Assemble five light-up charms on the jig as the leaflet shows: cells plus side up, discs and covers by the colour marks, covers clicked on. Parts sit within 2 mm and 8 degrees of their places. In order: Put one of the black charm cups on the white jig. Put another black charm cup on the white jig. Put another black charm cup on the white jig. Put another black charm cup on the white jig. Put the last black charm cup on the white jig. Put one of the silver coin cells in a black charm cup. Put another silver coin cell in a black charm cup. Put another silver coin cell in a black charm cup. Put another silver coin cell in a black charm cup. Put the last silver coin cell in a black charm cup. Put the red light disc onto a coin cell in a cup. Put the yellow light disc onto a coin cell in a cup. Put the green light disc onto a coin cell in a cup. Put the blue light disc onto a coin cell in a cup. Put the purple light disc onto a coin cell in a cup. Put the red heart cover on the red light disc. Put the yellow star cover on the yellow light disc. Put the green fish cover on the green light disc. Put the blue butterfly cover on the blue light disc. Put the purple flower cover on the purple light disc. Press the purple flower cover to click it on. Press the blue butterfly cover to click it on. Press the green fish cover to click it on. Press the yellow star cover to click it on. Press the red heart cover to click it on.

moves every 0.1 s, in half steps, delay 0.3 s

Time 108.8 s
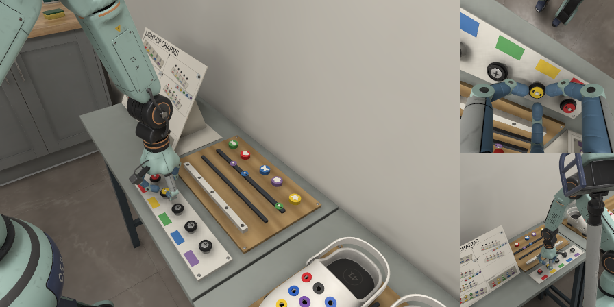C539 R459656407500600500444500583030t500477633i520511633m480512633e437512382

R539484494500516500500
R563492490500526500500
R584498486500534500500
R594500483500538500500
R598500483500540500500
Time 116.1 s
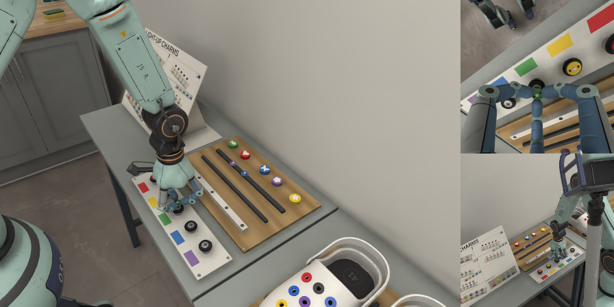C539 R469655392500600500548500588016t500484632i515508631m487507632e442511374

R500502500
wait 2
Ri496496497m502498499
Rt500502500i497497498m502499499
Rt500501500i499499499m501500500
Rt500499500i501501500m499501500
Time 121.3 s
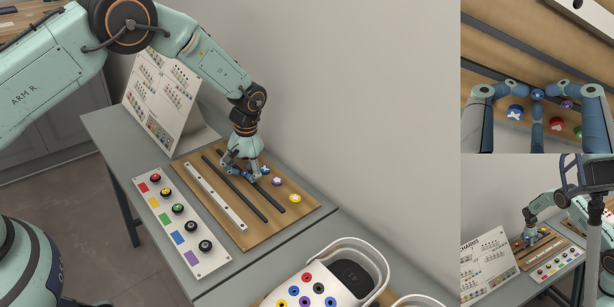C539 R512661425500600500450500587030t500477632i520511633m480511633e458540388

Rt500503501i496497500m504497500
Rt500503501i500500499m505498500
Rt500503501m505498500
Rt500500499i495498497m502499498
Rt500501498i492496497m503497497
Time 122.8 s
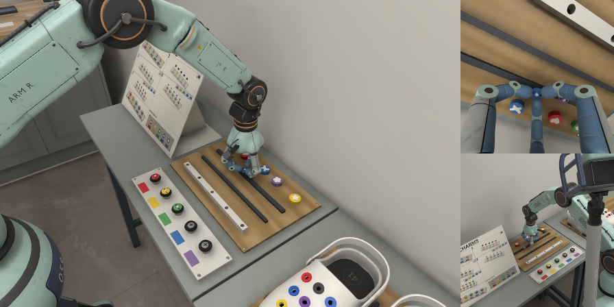C539 R512656425500600500450500587015t500483632i513508633m487507632e457537387

R449496423500502500500
R442498414500504500500
R440500412i497496498
R442500414500502502500
R444502416498502502500
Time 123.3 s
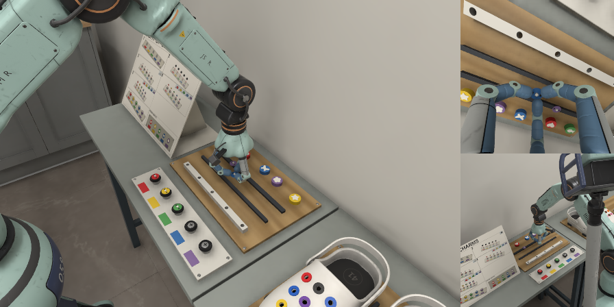C539 R503651412501600501451500587015t500483632i513508633m488507632e452524380

R445502419498504502500
R452502431
R463502448m502497498
R479502468
R491502485
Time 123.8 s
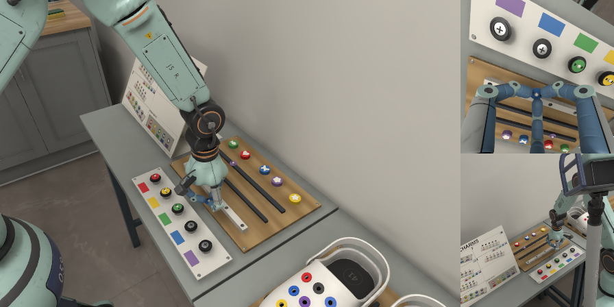C539 R487651389501600500454500589015t500483632i513507633m488507632e447513369

hold
hold
hold
hold
R492502495t500505497i498497498m502497498
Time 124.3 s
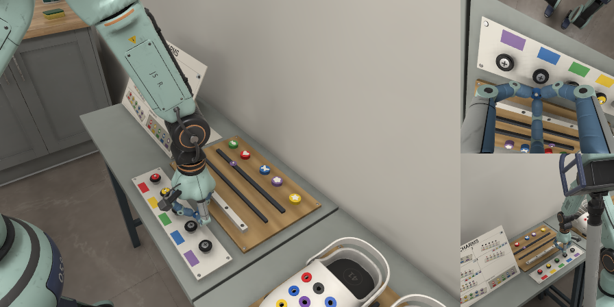C539 R482651381500600500454500589015t500483632i513507633m487507632e445511366

R485506493
R481514490
R483520490
R491520493
R496518498500502500500
R500514500
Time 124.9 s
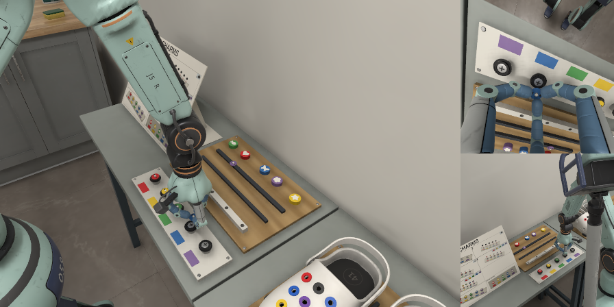C539 R479653379500600500454500589015t500483632i513507633m487507632e446511365

R500508500
hold
hold
hold
Rm502497498
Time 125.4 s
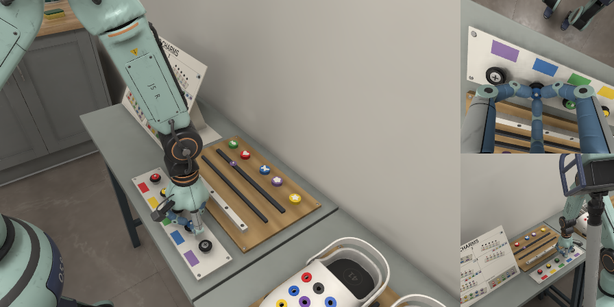C539 R478657378500600500455500589015t500483632i513507633m487507632e448513366

Rt500502498i499499499m501498499
Rt500499500i501500500m499500500
Rt500497500i502501500m498501500
Rt500495500i504503500m496503500
Ri507504500m494504500
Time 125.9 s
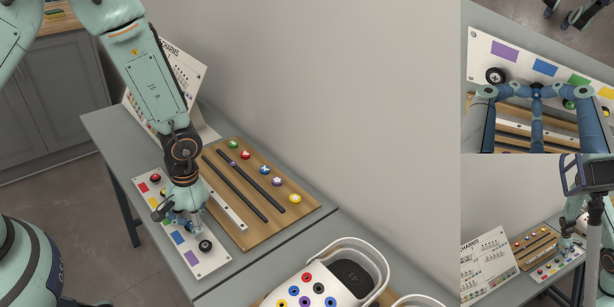C539 R478657378500600500455500589015t500483632i513507633m487507633e448513366

hold
hold
Ri501501500m498501500
hold
hold
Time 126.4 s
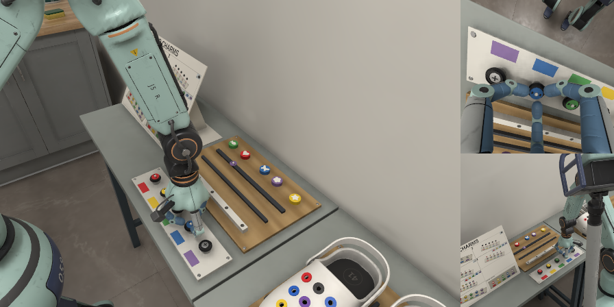C539 R478657378500600500455500589028t500478632i519511633m481510632e448513366

R500498500
R500496500
R500488500
R500480500
R502476504
R505478511500498500500
R513482529
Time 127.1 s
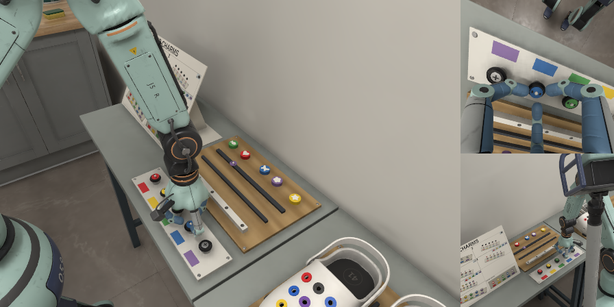C539 R478656378500600500455500589030t500477632i520511633m480511632e447512366

R525490553500496500500
R533496573500494500500
R538500586500494500500
R542500592500494500500
R542500592502494500500
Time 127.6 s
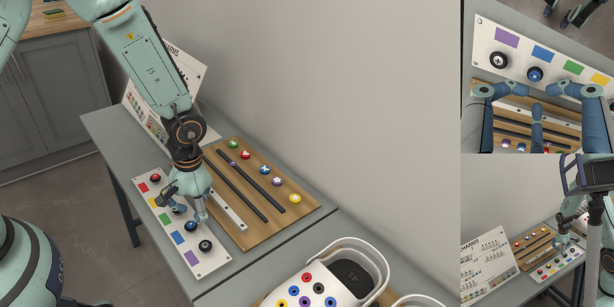C539 R481651385500600500453500589030t500477632i520511633m480511632e444511368

R542500592502494500500
R542500592502494498500
R542500590500494498500
R542502590500494500500
R538502584502494500500
